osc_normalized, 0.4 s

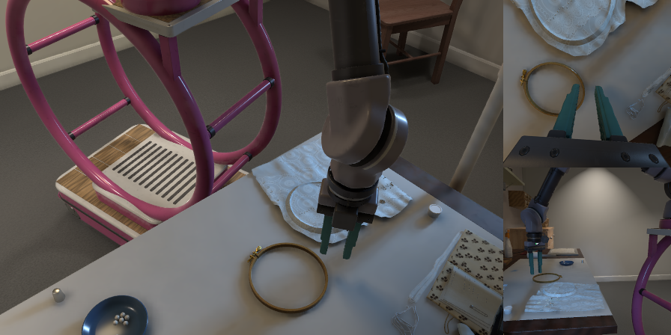R 808 -349 61, 0 0 -100, 94 33 0, 26. Camera 928 -774 634, -41 61 -68, 83 56 0

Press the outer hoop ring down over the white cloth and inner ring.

[0.034, -0.184, -0.164, 0.004, 0.006, 0.014, 0.35]
